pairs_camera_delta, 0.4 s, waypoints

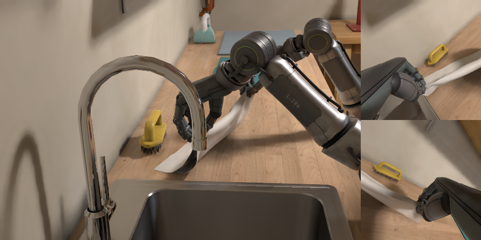R 194 -81 1377, -27 84 48, -86 -44 28, 0, tips 19 51 146, 25 68 149, 5 66 148, -15 62 145, -33 65 130. L 45 26 1099, -2 87 49, 89 23 -38, 0, tips 19 -52 146, 25 -67 148, 5 -68 148, -15 -64 145, -33 -67 130. Camera 527, -4 -94 -35

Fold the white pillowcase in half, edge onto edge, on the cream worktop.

R: position x=+44 y=+66 z=+4 rotation rx=-0.1 ry=+0.1 rz=-0.3 thumb thumb_x=+0 thumb_y=+5 thumb_z=-2 index index_x=+0 index_y=-5 index_z=-2 middle middle_x=+0 middle_y=+0 middle_z=+0 ring ring_x=+0 ring_y=+0 ring_z=+0 little little_x=+0 little_y=+0 little_z=+0 | L: position x=+44 y=+70 z=+4 rotation rx=-0.9 ry=+1.9 rz=-5.1 thumb thumb_x=+0 thumb_y=-3 thumb_z=-1 index index_x=+0 index_y=+3 index_z=-1 middle middle_x=+0 middle_y=+0 middle_z=+0 little little_x=+0 little_y=+0 little_z=+0
